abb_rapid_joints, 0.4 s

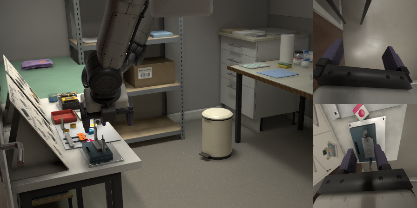R joints 26 16 -78 99 21 -95 -39, 317 -15 123, 11 -13 -99, -90 -44 -4, 45. L joints 16 101 -80 128 -62 15 -87, 182 395 274, 12 -54 -83, -96 -29 5, 94. Torso joints 775. Base. Camera -18 1306 601, 8 -95 -30, -100 -7 -4
T_ROB_R: MoveAbsJ [26.2,15.8,-78.3,99.1,20.8,-95.0,-39.5], vmax, fine, tool0;
T_ROB_R: g_MoveTo 45.1;
T_ROB_L: MoveAbsJ [15.5,101.1,-80.0,128.0,-62.4,15.1,-87.1], vmax, fine, tool0;
T_ROB_L: g_MoveTo 94.0;
Set_torso [774.9];
Set_base [0.0,0.0,0.0];

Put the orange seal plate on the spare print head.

T_ROB_R: MoveAbsJ [29.9,27.1,-74.8,99.9,24.3,-85.5,-47.0], vmax, fine, tool0;
T_ROB_R: g_MoveTo 40.8;
T_ROB_L: MoveAbsJ [15.6,101.2,-80.0,127.9,-62.3,15.2,-87.3], vmax, fine, tool0;
Set_base [0.1,-0.1,0.0];
